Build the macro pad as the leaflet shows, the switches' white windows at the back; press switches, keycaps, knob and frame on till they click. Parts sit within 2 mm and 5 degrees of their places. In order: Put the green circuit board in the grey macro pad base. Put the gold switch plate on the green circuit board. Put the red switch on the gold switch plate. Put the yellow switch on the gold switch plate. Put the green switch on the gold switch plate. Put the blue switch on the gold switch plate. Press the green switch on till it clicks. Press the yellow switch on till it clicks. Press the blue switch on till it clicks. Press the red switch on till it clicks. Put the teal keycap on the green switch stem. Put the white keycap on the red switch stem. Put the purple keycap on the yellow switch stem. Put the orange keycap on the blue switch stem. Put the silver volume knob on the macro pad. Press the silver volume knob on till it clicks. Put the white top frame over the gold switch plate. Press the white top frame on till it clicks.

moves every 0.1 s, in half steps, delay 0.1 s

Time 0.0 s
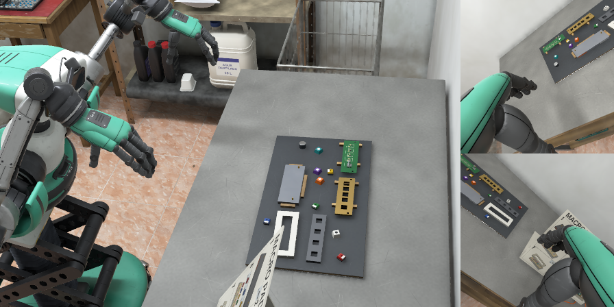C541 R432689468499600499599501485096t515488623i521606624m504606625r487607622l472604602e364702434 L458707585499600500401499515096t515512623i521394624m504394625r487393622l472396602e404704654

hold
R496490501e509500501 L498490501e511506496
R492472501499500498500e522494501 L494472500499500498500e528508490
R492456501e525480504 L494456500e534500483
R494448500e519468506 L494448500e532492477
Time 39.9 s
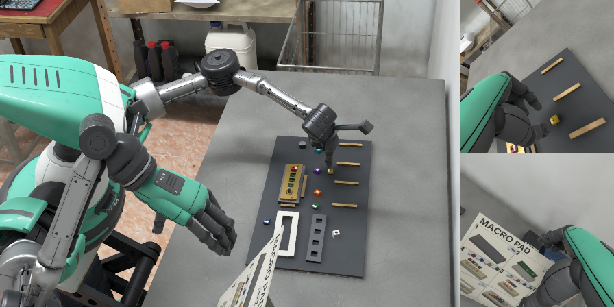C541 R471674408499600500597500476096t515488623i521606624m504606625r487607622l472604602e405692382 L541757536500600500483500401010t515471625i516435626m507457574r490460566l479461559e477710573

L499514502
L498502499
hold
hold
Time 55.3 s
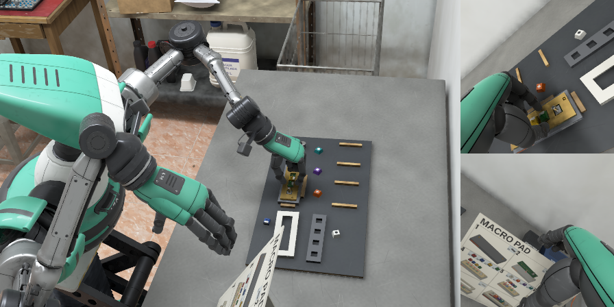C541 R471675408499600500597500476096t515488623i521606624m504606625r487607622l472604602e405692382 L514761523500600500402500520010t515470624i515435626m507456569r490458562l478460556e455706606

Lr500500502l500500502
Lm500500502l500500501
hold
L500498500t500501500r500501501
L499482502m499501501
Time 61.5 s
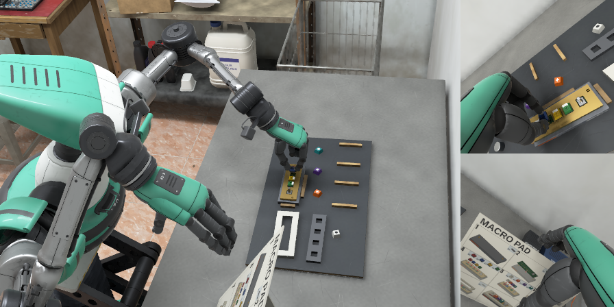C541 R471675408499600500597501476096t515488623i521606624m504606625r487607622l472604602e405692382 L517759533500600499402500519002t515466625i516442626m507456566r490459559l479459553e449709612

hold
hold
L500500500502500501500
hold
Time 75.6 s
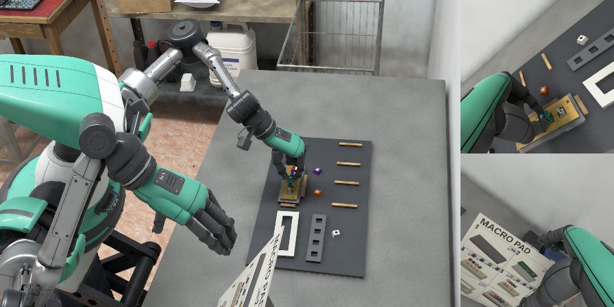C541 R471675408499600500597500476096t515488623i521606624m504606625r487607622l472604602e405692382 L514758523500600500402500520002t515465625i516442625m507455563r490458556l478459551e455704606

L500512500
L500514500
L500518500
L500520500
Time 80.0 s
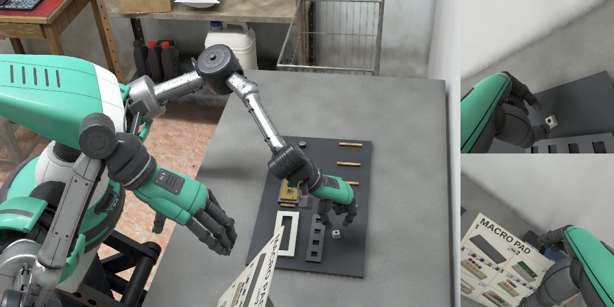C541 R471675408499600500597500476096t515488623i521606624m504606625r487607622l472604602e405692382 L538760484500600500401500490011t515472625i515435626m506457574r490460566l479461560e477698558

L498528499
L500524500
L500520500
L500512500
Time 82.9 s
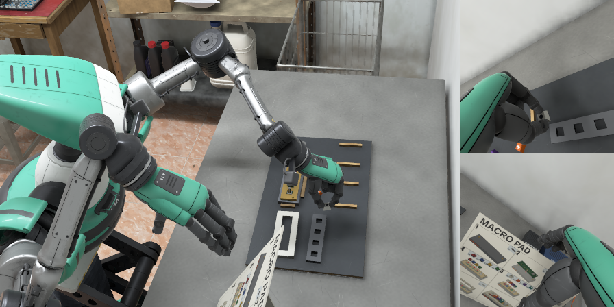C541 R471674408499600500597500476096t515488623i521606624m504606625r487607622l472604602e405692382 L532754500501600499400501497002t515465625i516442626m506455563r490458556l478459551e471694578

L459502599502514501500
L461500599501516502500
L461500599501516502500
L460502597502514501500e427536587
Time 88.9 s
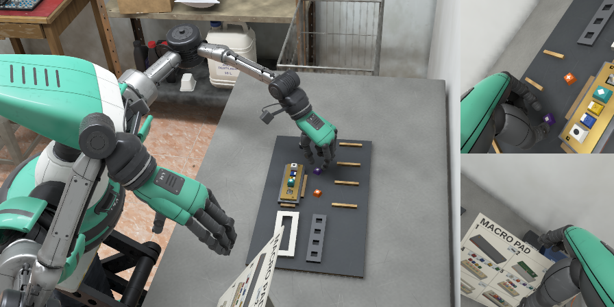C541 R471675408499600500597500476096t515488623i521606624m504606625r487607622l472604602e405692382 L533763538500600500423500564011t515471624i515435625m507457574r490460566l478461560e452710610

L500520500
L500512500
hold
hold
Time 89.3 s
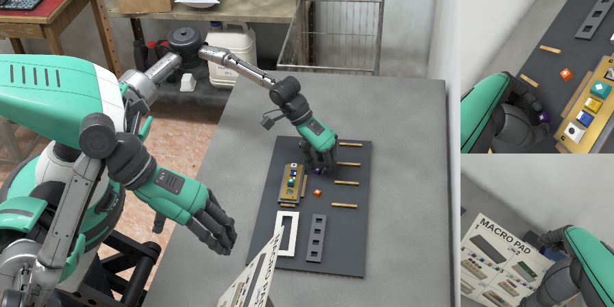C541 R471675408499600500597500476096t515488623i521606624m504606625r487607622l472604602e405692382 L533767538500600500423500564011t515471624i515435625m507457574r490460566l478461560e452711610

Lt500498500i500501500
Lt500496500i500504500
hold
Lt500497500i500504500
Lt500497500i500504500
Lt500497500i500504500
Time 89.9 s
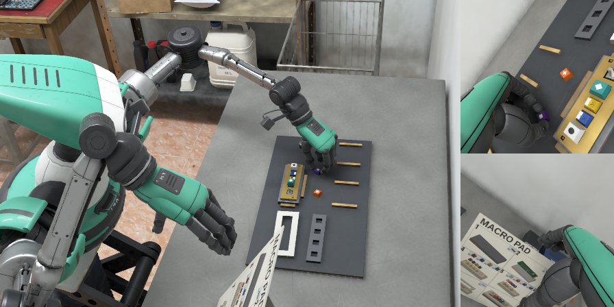C541 R471675408499600500597500476096t515488623i521606624m504606625r487607622l472604602e405692382 L533767538500600500423500564004t515467624i516439625m507457574r490460566l478461560e452711610

Lt500499500i500501500
Lt500497499i500503499m500500499l501500499
Lt500493498i501508497m500500497r500500497l501500497
Lt501493498
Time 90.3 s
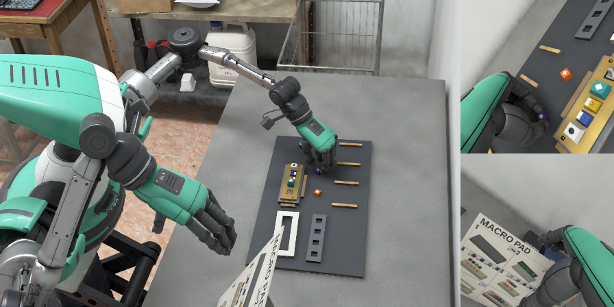C541 R471675408499600500597500476096t515488623i521606624m504606625r487607622l472604602e405692382 L533766538500600500423500564003t515466624i516440625m507457574r490460566l479461559e452711610

Lt501492498i501508498m500500497r500500497l501500497
Lm500500497r500500497l501500497
Lm500500497
Lm500500497r500500497l500500498
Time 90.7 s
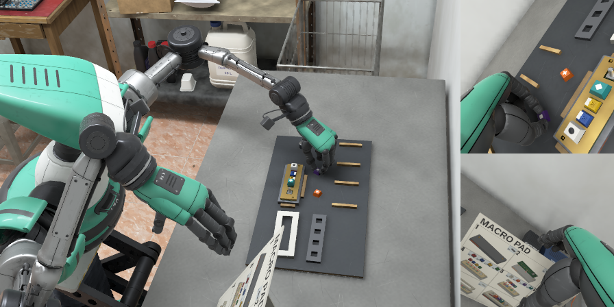C541 R471675408499600500597500476096t515488623i521606624m504606625r487607622l472604602e405692382 L533766538500600500423500564002t515466624i516441625m507456569r490460561l479461555e452711610

hold
L500496500t501491497i501509497m500500497r500499497l500500498
L498478499t502488496i502511496m500500497l500499498
L496456499m500500497
L489448495500492500500t501488496i502512496m500500497r500499499l500499499
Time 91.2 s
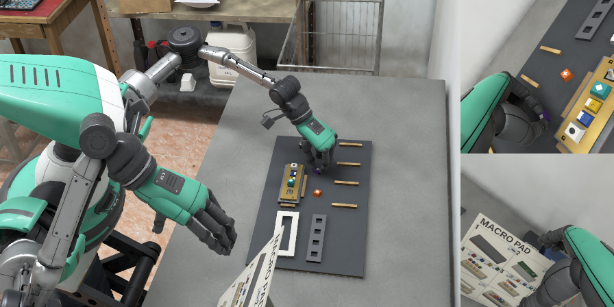C541 R471675408499600500597501476096t515488623i521606624m504606625r487607622l472604602e405692382 L533765538500600500423500564001t515465624i516442625m507456566r490460558l479460553e452710610

L477454487500480500500m500499498l500499499
L456466473500462500500
L440478462500450500500r499499499l500499499e491480502
L438494462500448500500
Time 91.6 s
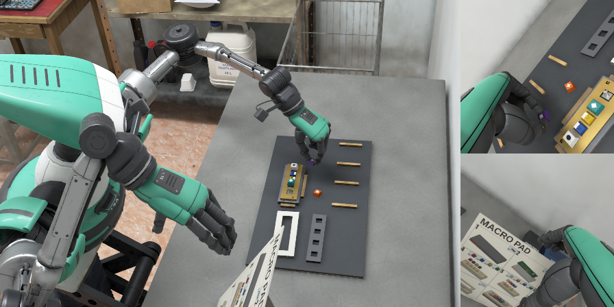C541 R471675408499600500597501476096t515488623i521606624m504606625r487607622l472604602e405692382 L528755535500600500414500551002t515465624i516442625m507455563r490459557l478459552e450708611

L447506466500456500500
L465514478500470500500r500498499
L482514489499486502500
L495510496499496502500
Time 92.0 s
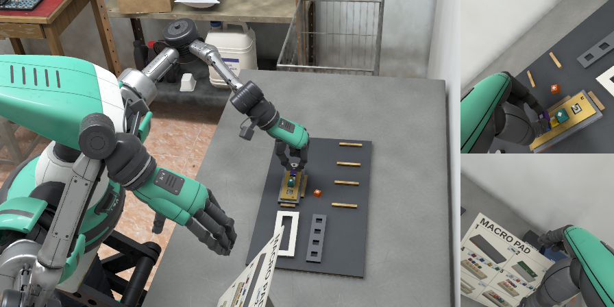C541 R471675408499600500597500476096t515488623i521606624m504606625r487607622l472604602e405692382 L517756528501600500402501522002t515465624i516442625m507455563r490458556l478458551e451705609

L498502499
hold
hold
L500506500500498500500
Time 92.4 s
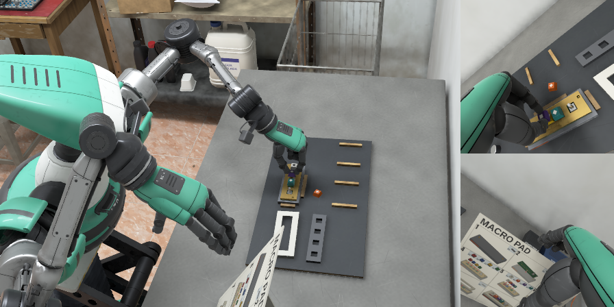C541 R471675408499600500597500476096t515488623i521606624m504606625r487607622l472604602e405692382 L516757528500600500402500520002t515465624i516442625m507455563r490457556l478458551e452705609

L500512500
L498512499
L498510499
L500514500
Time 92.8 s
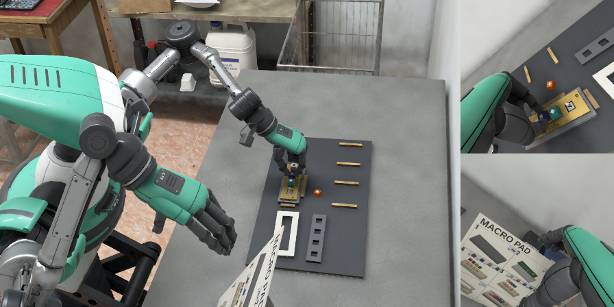C541 R471675408499600500597500476096t515488623i521606624m504606625r487607622l472604602e405692382 L516759528500600500402500519002t515465624i516442625m507455563r490457556l478458551e452706609

L500518500
L500520500
L500520500
L499520502
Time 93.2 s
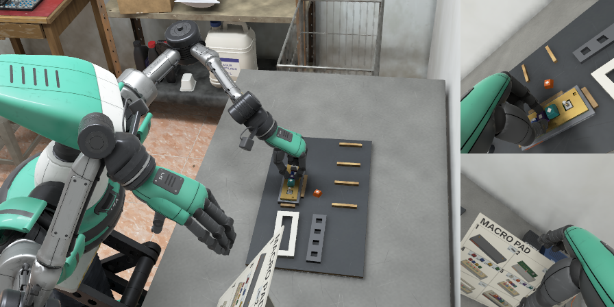C541 R470674408500600500597500476096t515488623i521606624m504606625r487607622l472604602e405692382 L516761528501600499402501519002t514465624i516442625m507455563r490457556l478458551e452707609

L499516502t503488497
L499502502
L499488502t502491498i501509497
L500488500t500497499i500503499
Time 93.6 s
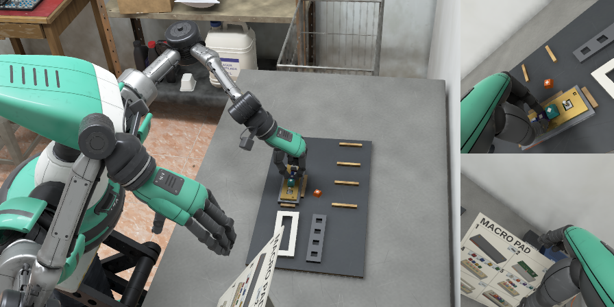C541 R471675408499600500597501476096t515488623i521606624m504606625r487607622l472604602e405692382 L516761528500600500402500519002t515465624i516442625m507455563r490457556l478458551e452707609

Lt499501500i500499500
Lt499501500i500498500
Lt500502500i500498500
Lt500502500i500498500
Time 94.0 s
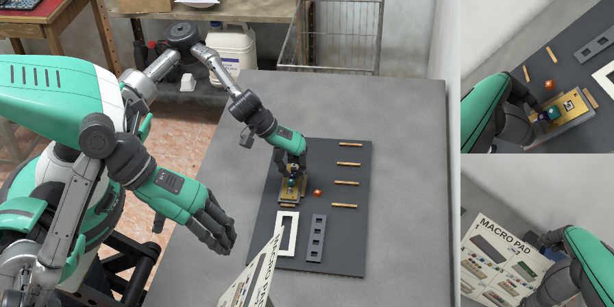C541 R471674408500600500597500476096t515488623i521606624m504606625r487607622l472604602e405692382 L516760528500600500402500519005t514467624i516439625m507455563r490457556l478458551e452706609

Lt500502500
Li499497500m500501504r500501502l500501501
Lt500501500r500502506l501502505
Lt501501500m500502505r500502504l500501504
Lm499500506r500503504l501502504
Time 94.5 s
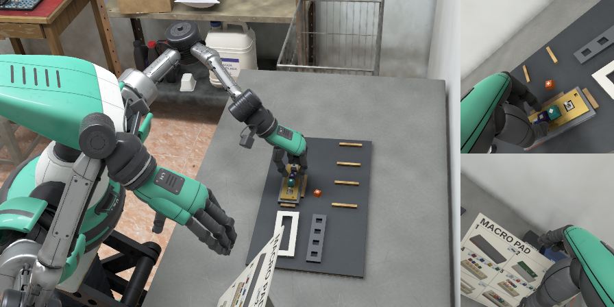C541 R471675408499600500597500476096t515488623i521606624m504606625r487607622l472604602e405692382 L516760528500600500402500519008t515470624i515436626m507457567r490459560l478460555e452706609

Lr500502504l501501504
Lt500501500m500499504l501501504
Ll500500502
Lm500500502r500499502l500500501
L499498502t500501500i500499500
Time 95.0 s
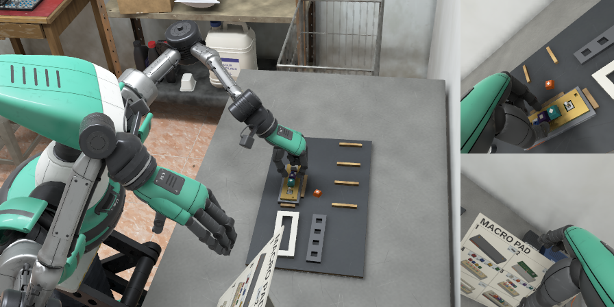C541 R471675408499600500597500476096t515488623i521606624m504606625r487607622l472604602e405692382 L516760528500600500402500519010t515471624i515436626m507456573r490461565l479461559e452706609

L500484500t500501500
L504472501500504500500
L516472501500516500500e496486499
L534478504500530500500e498492499
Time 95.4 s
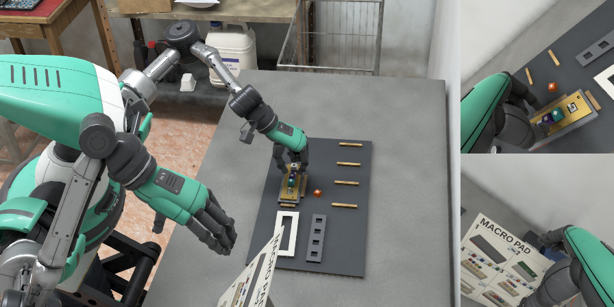C541 R471675408499600500597500476096t515488623i521606624m504606625r487607622l472604602e405692382 L517756528500600500402500522011t515471624i515435626m506457574r490460566l479461559e452706609

L555488505500546500500
L567500505499558502500
L563512505500552500500
L549522504499540498500
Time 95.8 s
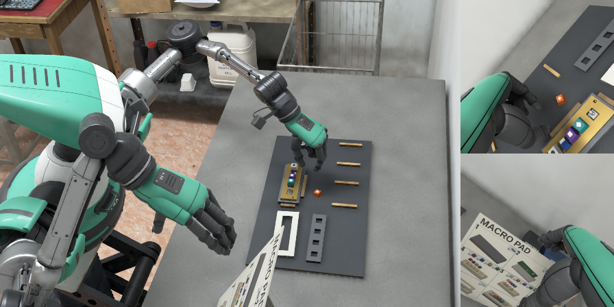C541 R471675408499600500597500476096t515488623i521606624m504606625r487607622l472604602e405692382 L529754529499600500416499554011t515472624i515435626m506457574r490460566l479461559e454705607

L524526503499522498500
L508522502501508498500
L502512501500502500500
hold
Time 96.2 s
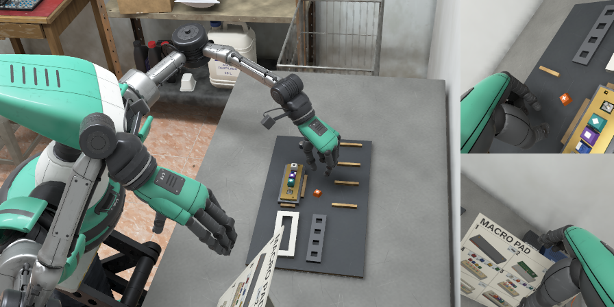C541 R471675408499600500597500476096t515488623i521606624m504606625r487607622l472604602e405692382 L533760529500600501425500566011t515472624i515435626m506457574r490460566l479461559e457707605

hold
hold
L498484499
L498472499
L496472491500498500500
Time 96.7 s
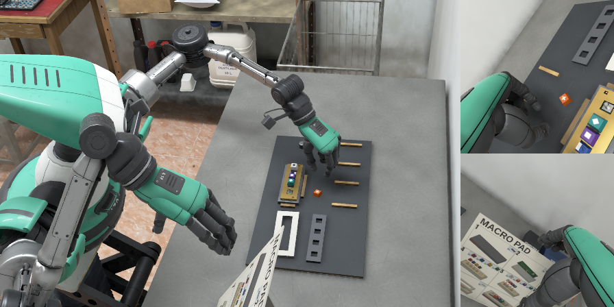C541 R471675408499600500597501476096t515488623i521606624m504606625r487607622l472604602e405692382 L534758529500600500425500566011t515472624i515435626m506457574r490460566l479461559e457707605

L494480477500496500500e505484491
L491488464500494500500e511480484
L489498457500494500500e514482481
L491512460500494500500
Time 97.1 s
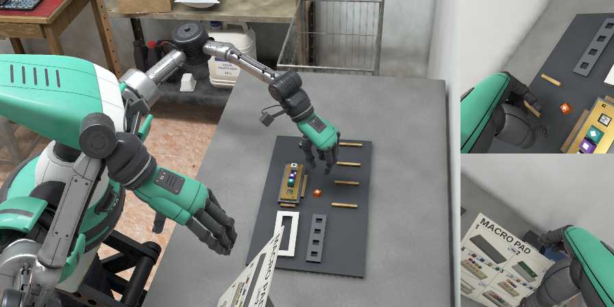C541 R471674408499600500597500476096t515488623i521606624m504606625r487607622l472604602e405692382 L532754523500600500423500563011t515472624i515435626m506457574r490460566l479461559e459703602

L494524471
L496524484500498500500
L497520495
hold
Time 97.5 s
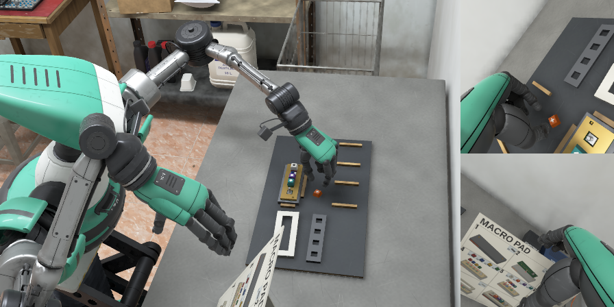C541 R471675408499600500597501476096t515488623i521606624m504606625r487607622l472604602e405692382 L531759518500600500421500561011t515472624i515435626m506457574r490460566l479461559e461703600

L500504500
hold
hold
L500510500
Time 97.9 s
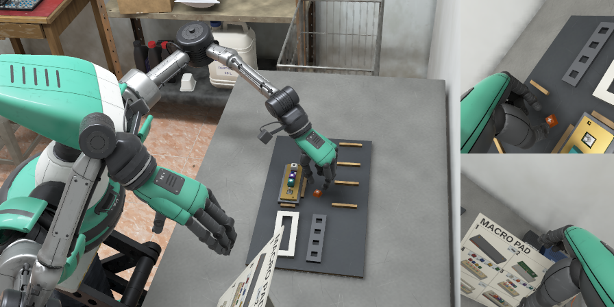C541 R471675408499600500597500476096t515488623i521606624m504606625r487607622l472604602e405692382 L531760518500600500421500561011t515472624i515435626m506457574r490460566l479461559e461704600

L498520499
L498526499
L500526500
L500520500
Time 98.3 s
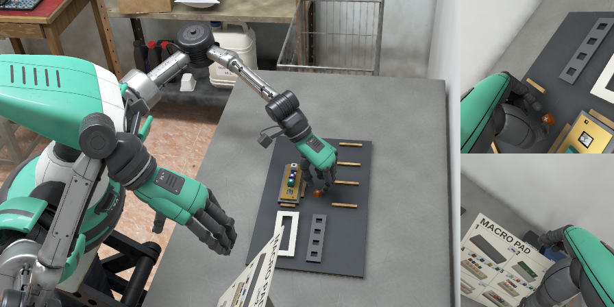C541 R471675408499600500597500476096t515488623i521606624m504606625r487607622l472604602e405692382 L531763518500600500421500561011t515472624i515435626m506457574r490460566l479461559e461705600

L500512500
hold
hold
Lt500497500i500503500
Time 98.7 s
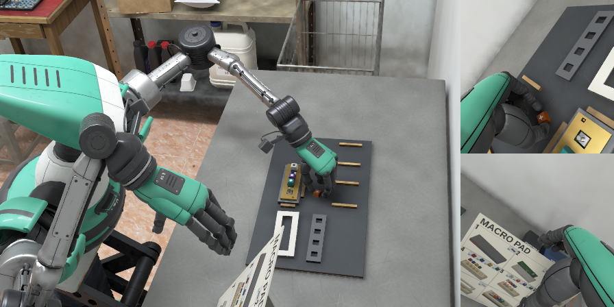C541 R471675408499600500597500476096t515488623i521606624m504606625r487607622l472604602e405692382 L531766518500600500421500561011t515472624i515435626m506457574r490460566l479461559e462706600

Lt500495500i500505500
Li500506500
Lt500496500i501506500
Lt500496500i501506500
Lt500499499i500503499
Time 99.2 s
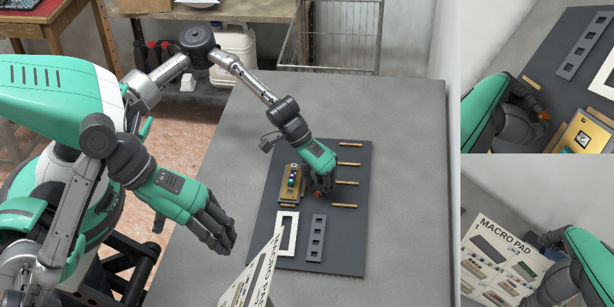C541 R471675408499600500597500476096t515488623i521606624m504606625r487607622l472604602e405692382 L531766518500600500421500561004t515467624i515440626m506457574r490460566l479461559e462706600

Lt501495498i501506497m500500499r500500499l500500499
Lt501491497i502509496m500500497r500500497l501500497
Li501508498
Li501507498m500500497r500500497l501499497
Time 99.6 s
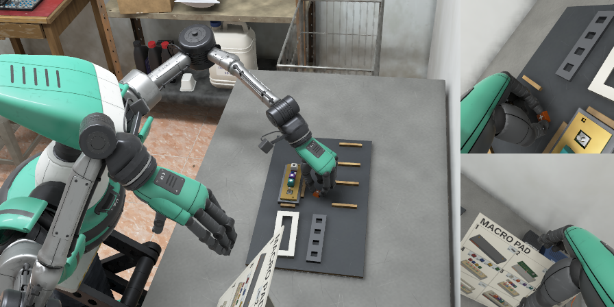C541 R471675408499600500597500476096t515488623i521606624m504606625r487607622l472604602e405692382 L531766518500600500421500561003t515467624i516442625m506456573r490460564l479461558e462706600

Lm500500497r500500497l501499497
Lm500500497
Lm500500497r500500497l500500498
L500496500t501490497i501509497m500500497l500500498
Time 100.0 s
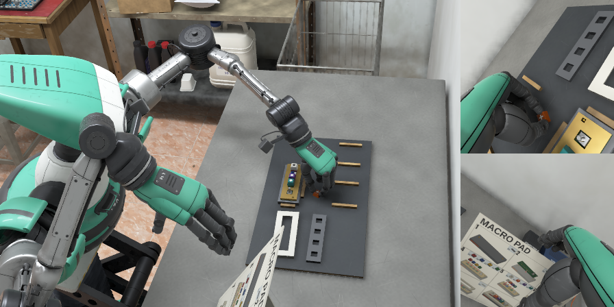C541 R471675408499600500597500476096t515488623i521606624m504606625r487607622l472604602e405692382 L531766518500600500421500561002t515467624i516442625m506456568r490460560l479460554e462706600

L498476499t502488496i502511496m500500497r500499497
L498456501501498498500m500500497l500499498
L489450509501492498500t501487496i502512496m500500497
L479454521500482500500m500499498r499499499e476486520
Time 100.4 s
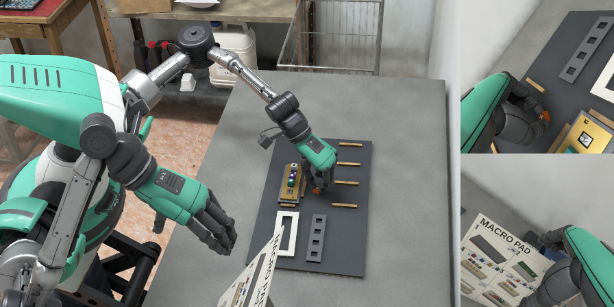C541 R471675408499600500597501476096t515488623i521606624m504606625r487607622l472604602e405692382 L531762518500600500421500561002t515466624i516442625m506456565r490459557l479460552e461705600

L464466538500466500500e465488529
L450478550500452500500m500499499r500499499l500499500
L448496552500450500500
L456508546500458500500
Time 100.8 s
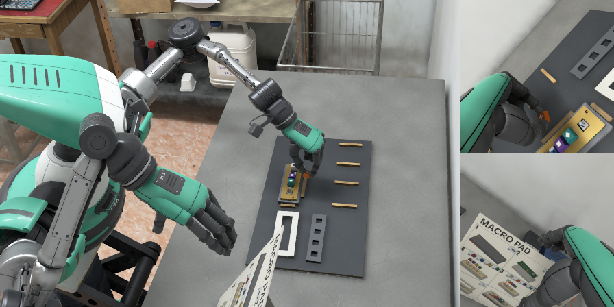C541 R471675408499600500597501476096t515488623i521606624m504606625r487607622l472604602e405692382 L522754527501600500407501536002t515466624i516442625m507455563r490458556l478459551e452704609

L471514529499472502500t502488497r500499499
L485514515501486502500
L495510505
hold
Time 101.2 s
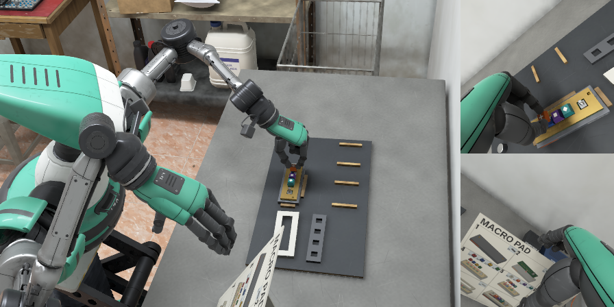C541 R471675408499600500597501476096t515488623i521606624m504606625r487607622l472604602e405692382 L517757532501600500402501519002t515466624i516442625m507455563r490457556l478458551e449706611

hold
hold
L499506502
L500512500
L500514500
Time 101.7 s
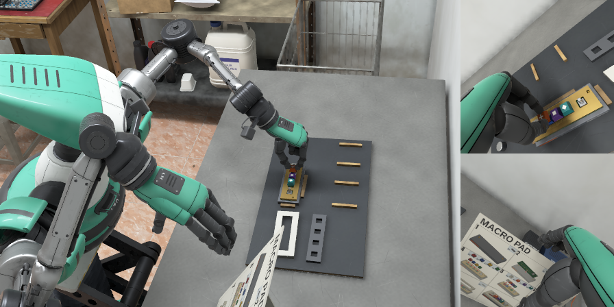C541 R471675408499600500597500476096t515488623i521606624m504606625r487607622l472604602e405692382 L517758532500600500402500519002t515466624i516442625m507455563r490457556l478458551e449707611

L500512500
L500514500
L500518500
L500520500
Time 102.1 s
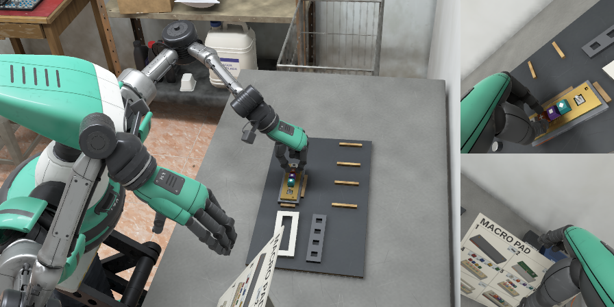C541 R471675408499600500597500476096t515488623i521606624m504606625r487607622l472604602e405692382 L517761532500600500402500520002t515466624i516442625m507455563r490457556l478458551e450708611

L500522500
L499522502
L499518502
L499504502
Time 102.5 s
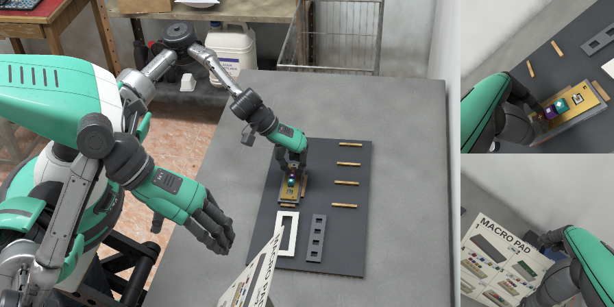C541 R470674408500600500597500476096t515488623i521606624m504606625r487607622l472604602e405692382 L517762532501600500402501520003t515466624i516442625m507455563r490457556l478458551e450708611

L499490502t502490497i501509497
L500490500t501497499i501503499
Lt500501500i500499500
Lt500501500i500498500
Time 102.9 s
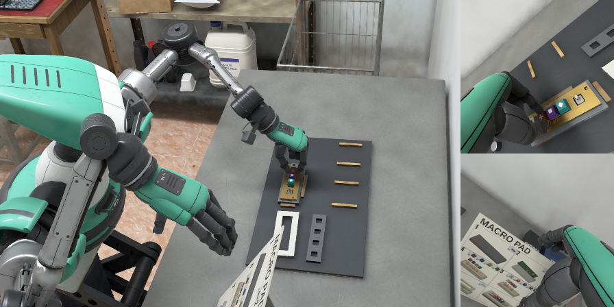C541 R471675408499600500597501476096t515488623i521606624m504606625r487607622l472604602e405692382 L517760532500600500402500520003t515467624i516442625m507455563r490457556l478458551e450708611

Lt500502500i500498500
Lt500502500i500498500
Lt500504500i499497500
Lt500502500i499496500m500500502r500501502l500501501
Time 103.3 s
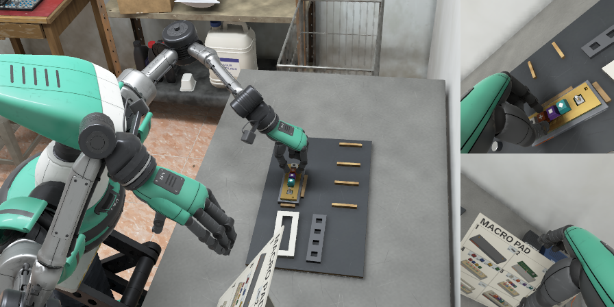C541 R471675408499600500597500476096t515488623i521606624m504606625r487607622l472604602e405692382 L517760532500600500402500520008t515469625i516439626m507455563r490457556l478458551e450708611

Lm500502506r500502506l500502504
Lm500501504r500501505l500501503
Lm500501506r500501503l501501505
Lm500500505r500500502l501501504
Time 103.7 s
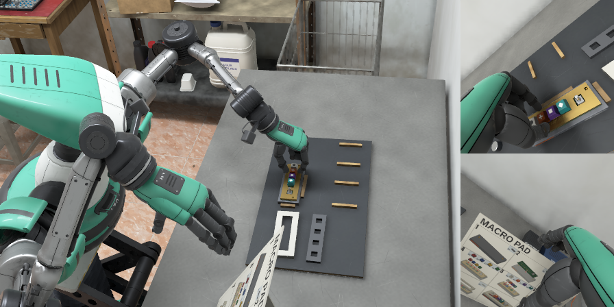C541 R471675408499600500597500476096t515488623i521606624m504606625r487607622l472604602e405692382 L517760532500600500402500520010t515471625i515435626m507456567r490459561l478460555e450708611

Lm500500505r500500502l501501504
Lr500500502l500500502
Lm499500502r500500502
L500496500t500502500i500498500r500500502l500500501
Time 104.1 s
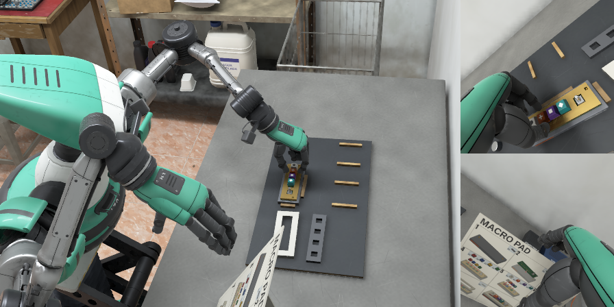C541 R471675408499600500597500476096t515488623i521606624m504606625r487607622l472604602e405692382 L517760532500600500402500520010t515471625i515435626m506457573r490459564l479461559e450708611

L499482502m500500501r500500502
L501470504e493488502
L505470520
L509478540
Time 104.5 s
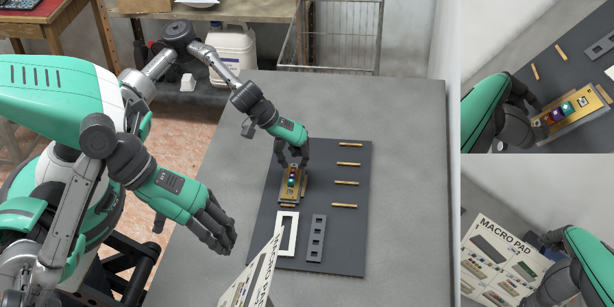C541 R471675408499600500597501476096t515488623i521606624m504606625r487607622l472604602e405692382 L517756533500600500402500520013t515473625i515433626m506456574r490459565l479461560e449707611

L516488567
L520494589500502500500
L522498600
L522502598500502500500
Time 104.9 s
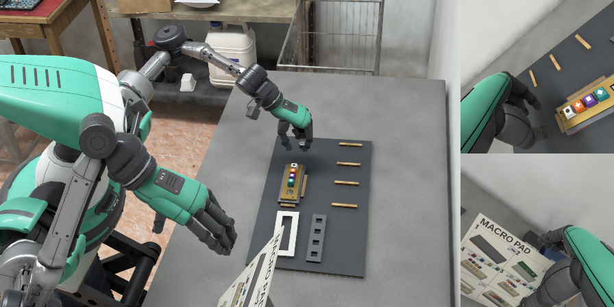C541 R471675408499600500597500476096t515488623i521606624m504606625r487607622l472604602e405692382 L521754549500600500402500520013t515473625i515433626m506456574r490459566l479461560e442712616

L519512578
L515522556500502500500
L510526532
L502524513
